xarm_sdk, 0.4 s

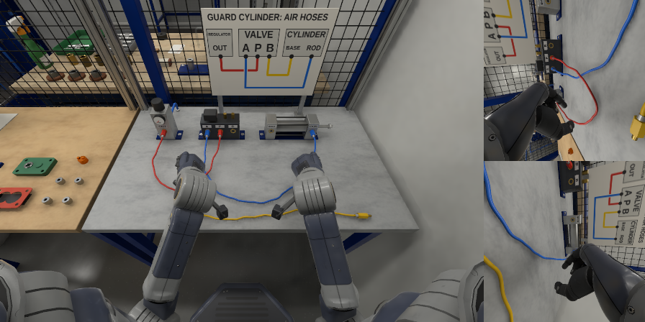R 443 -216 93, 25 -63 -74, 93 37 0, 18, tips 15 24 124, 15 70 125, 6 43 74, -10 40 66, -22 39 59. L 444 185 92, 22 70 -68, -93 36 7, 17, tips 15 -24 124, 16 -70 126, 6 -43 74, -10 -40 66, -22 -39 60. Base. Head 0 52. Camera 108 0 595, 62 0 -79, 0 -100 0
right.set_servo_cartesian([442.8, -215.6, 93.1, -179.9, 42.3, 111.6])
right.set_gripper_position(155)
right.move_thumb(14.9, 24.0, 124.2)
right.move_index(15.1, 70.1, 125.1)
right.move_middle(6.0, 43.1, 73.7)
right.move_ring(-10.3, 39.9, 65.8)
right.move_little(-21.7, 38.8, 59.3)
left.set_servo_cartesian([444.5, 185.4, 92.2, 174.0, 46.8, -115.7])
left.set_gripper_position(155)
left.move_thumb(15.3, -24.1, 124.0)
left.move_index(15.6, -69.9, 125.6)
left.move_middle(6.0, -43.3, 74.2)
left.move_ring(-9.6, -40.2, 65.6)
left.move_little(-21.7, -38.7, 59.6)
base.move(0.0, 0.0, 0.0)
head.move(0.0, 51.7)

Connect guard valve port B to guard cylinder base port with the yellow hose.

right.set_servo_cartesian([384.8, -301.0, 75.1, -179.2, 42.9, 97.1])
right.set_gripper_position(153)
right.move_thumb(15.0, 24.1, 124.2)
right.move_index(14.8, 69.3, 124.8)
right.move_middle(5.8, 43.3, 74.0)
right.move_ring(-10.4, 40.1, 65.4)
right.move_little(-21.4, 38.8, 59.2)
left.set_servo_cartesian([387.0, 153.5, 73.7, 178.5, 44.6, -97.0])
left.set_gripper_position(156)
left.move_thumb(15.1, -24.0, 124.0)
left.move_index(15.5, -69.6, 125.5)
left.move_middle(6.0, -43.4, 74.2)
left.move_ring(-9.7, -40.2, 65.4)
left.move_little(-21.5, -38.7, 59.6)
base.move(-0.1, 0.0, 0.0)
head.move(-0.1, 51.6)
